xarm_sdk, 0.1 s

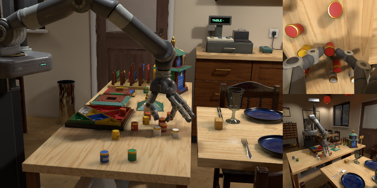R 693 284 43, 1 0 -100, 98 21 1, 28, tips 0 -27 175, 30 125 157, 0 24 178, -30 124 157. Base. Camera 1417 -949 515, -54 80 -25, 83 56 2
arm.set_servo_cartesian([692.6, 283.7, 42.9, 179.7, 0.0, 102.2])
arm.set_gripper_position(155)
arm.move_thumb(0.0, -27.3, 175.4)
arm.move_index(30.3, 124.6, 156.7)
arm.move_middle(0.0, 23.8, 177.8)
arm.move_ring(-30.3, 124.4, 157.2)
base.move(0.0, 0.0, 0.0)

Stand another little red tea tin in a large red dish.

arm.set_servo_cartesian([692.1, 283.7, 44.4, 179.7, 0.0, 102.1])
arm.set_gripper_position(67)
arm.move_thumb(0.0, -24.1, 175.4)
arm.move_middle(0.0, 20.6, 177.7)
arm.move_ring(-30.3, 124.7, 156.9)
base.move(-0.2, 0.0, 0.0)
